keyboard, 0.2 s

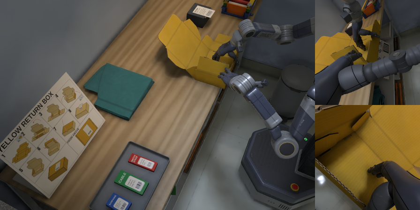R 351 1176 1174, 25 97 -6, -94 26 23, 96, tips 15 -10 122, 21 104 125, 4 107 125, -13 106 122, -28 105 102. L 328 1109 932, -1 100 9, 8 9 -99, 96, tips 122 -1 31, 25 -136 105, 10 -158 96, -17 -138 105, -33 -114 94. Base. Camera 2008, -1 79 61, 100 1 0

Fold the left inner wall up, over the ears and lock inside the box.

L> a1 f1 s2 middle -5 0 1
